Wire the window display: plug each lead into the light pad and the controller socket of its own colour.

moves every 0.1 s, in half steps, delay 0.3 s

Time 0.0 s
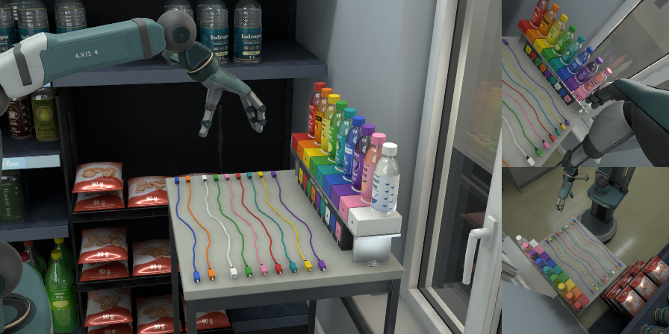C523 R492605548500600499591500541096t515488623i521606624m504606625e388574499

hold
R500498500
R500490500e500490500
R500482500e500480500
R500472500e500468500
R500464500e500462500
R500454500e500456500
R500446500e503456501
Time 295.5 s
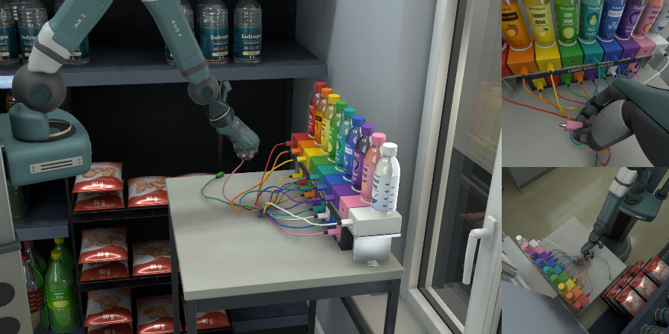C523 R498652627499584555583532454001t514535624i518557626m507545563e431525597

R531484407507536510500
R535490406507536510500
R540492403506538508500t500517494i503484494
R546500401506538508500t500519493i503482493
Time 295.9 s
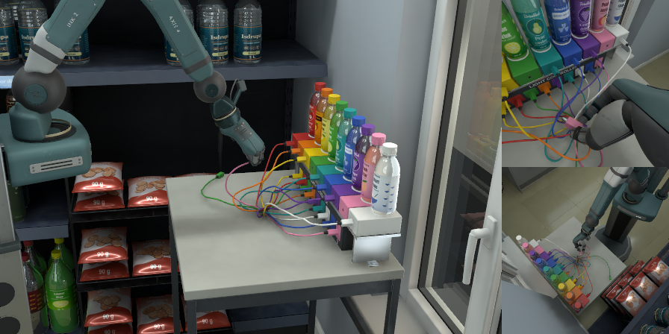C523 R503648612507581558567539437001t517534624i516556625m507545563e429522589

R553508402506536508500t500516494i503485494
R561518405506534508500t500518494i503482493
R567528409505532507500t500519493i503481492
R570534416504528505500
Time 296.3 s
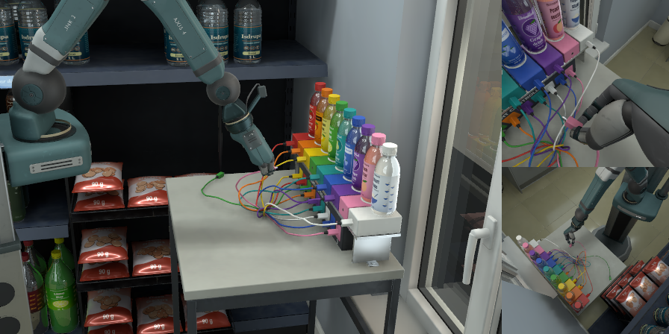C523 R513647591518579558543547423001t517535624i516557625m507545563e432524582

R568534426503522503500
R562530442503518503500
R553524457503512501500
R550520474501508502500
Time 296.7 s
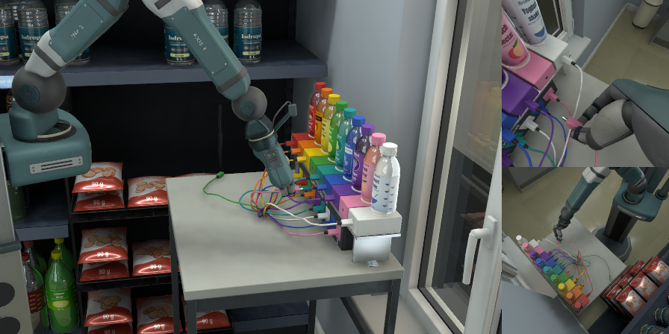C523 R527652574527578557524552418001t517535624i516557625m507545563e442532575

R550518489
R549516498500500500500
R545514504
R533510505499498498500
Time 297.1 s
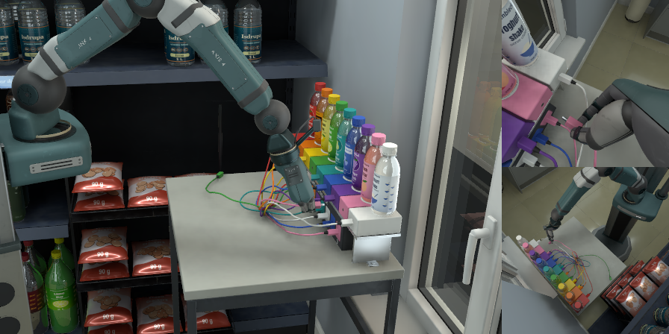C523 R539657566529577556516554417001t517535624i516557625m507545563e450541571

hold
Rt499516495i503484494
Rt498510497i502489496
Rt498508497i501491497
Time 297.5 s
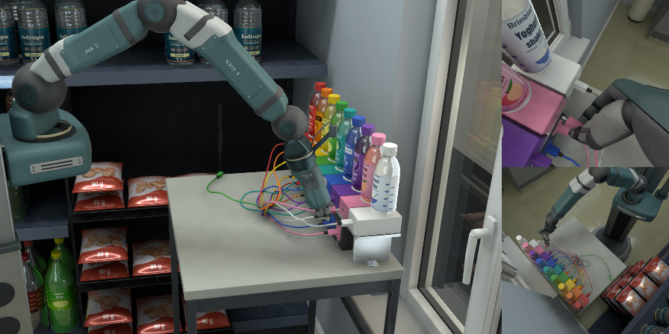C523 R547660567529577556517554417001t517535624i516557625m507545563e455548571

R504500500499494503500
R511500500496484511500
R513500499495480513500
R513500499
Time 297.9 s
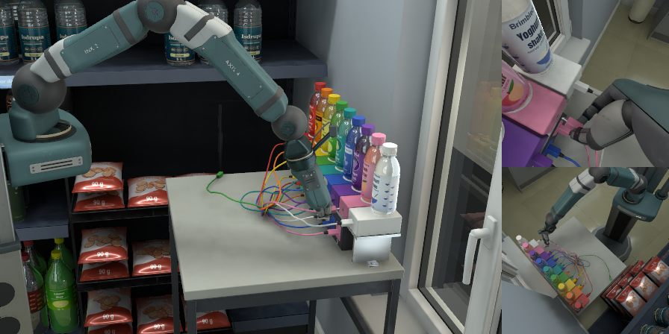C523 R547660567529577556518554417002t516534624i516557625m507545563e456548571

R512500501
R512500501
R510500502
Rt501510497i502490497
